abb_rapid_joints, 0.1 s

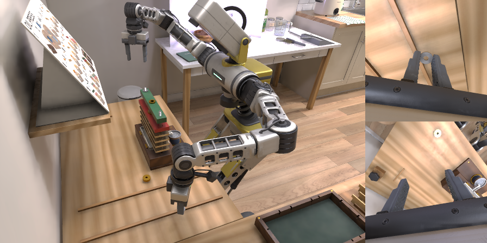R joints 135 42 -105 88 -58 106 -9, 421 -219 1098, 0 0 -100, -83 56 0, 67. L joints 108 67 -113 82 -83 84 -20, 463 448 853, 1 0 -100, 54 84 0, 22. Torso joints 300. Base. Camera 673 941 1539, -32 -76 -56, -93 38 2
T_ROB_R: MoveAbsJ [134.5,42.0,-105.0,88.3,-57.6,106.3,-8.9], vmax, fine, tool0;
T_ROB_R: g_MoveTo 66.5;
T_ROB_L: MoveAbsJ [107.7,67.5,-112.9,81.6,-82.5,84.2,-20.4], vmax, fine, tool0;
T_ROB_L: g_MoveTo 21.5;
Set_torso [300.2];
Set_base [0.0,0.0,0.0];

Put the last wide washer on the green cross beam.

T_ROB_L: MoveAbsJ [111.3,66.3,-110.6,84.4,-81.7,89.6,-19.4], vmax, fine, tool0;
T_ROB_L: g_MoveTo 12.6;
